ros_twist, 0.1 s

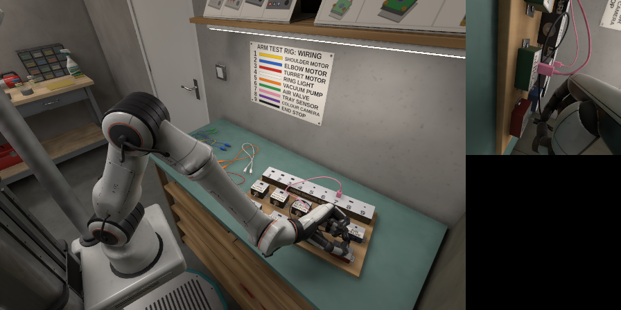R 629 -370 73, 55 -73 -42, 81 59 2, 0, tips 25 53 155, 26 78 157, 10 64 90, -14 61 80, -32 59 73. Base. Camera 156 -547 731, 38 70 -60, 85 -52 -7

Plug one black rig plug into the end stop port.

twist: {linear: {x: 0.000, y: 0.005, z: -0.005}, angular: {x: 0.00, y: 0.00, z: 0.00}}
gripper: {position: 0.000}
thumb: {thumb_x: 0.000, thumb_y: 0.000, thumb_z: 0.000}
index: {index_x: 0.000, index_y: 0.000, index_z: 0.000}
middle: {middle_x: 0.000, middle_y: 0.000, middle_z: 0.000}
ring: {ring_x: 0.002, ring_y: -0.006, ring_z: 0.013}
little: {little_x: 0.005, little_y: 0.001, little_z: 0.009}
cmd_vel: {linear: {x: 0.000, y: 0.000}, angular: {z: 0.00}}
